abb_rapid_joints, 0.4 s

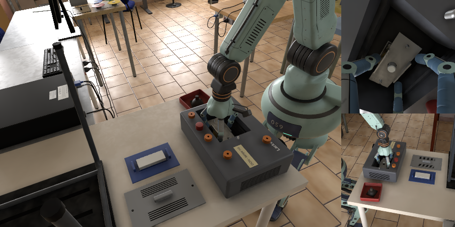R joints 16 9 126 4 35 -3, 338 -105 65, 0 -1 -100, 96 -29 0, 75, tips 0 -46 147, 39 23 146, -40 23 147. Torso joints 137. Base. Camera 825 254 664, -46 -60 -65, -74 67 -9
MoveAbsJ [16.1,8.6,125.7,4.1,34.5,-2.5], vmax, fine, tool0;
g_MoveTo 75.3;
Set_thumb [0.0,-46.1,146.8];
Set_index [39.0,22.9,146.4];
Set_middle [-39.5,22.9,146.7];
Set_torso [137.5];
Set_base [0.0,0.0,0.0];

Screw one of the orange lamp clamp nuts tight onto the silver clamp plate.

MoveAbsJ [16.4,4.8,124.4,3.7,39.6,-2.3], vmax, fine, tool0;
g_MoveTo 73.8;
Set_thumb [0.0,-42.9,146.8];
Set_index [36.6,21.4,146.2];
Set_middle [-37.2,21.6,146.7];
